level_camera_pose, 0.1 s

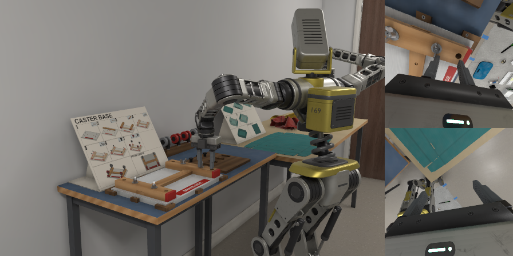R 694 188 1975, 0 100 0, 84 0 54, 110. L 57 440 1456, 0 100 0, 88 0 -47, 43. Base. Camera 506, 0 19 98, 100 0 0
R673547744500600500584500554110 L514610614500600500588500453043 B500500500

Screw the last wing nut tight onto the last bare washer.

L510610619500600501589500454044
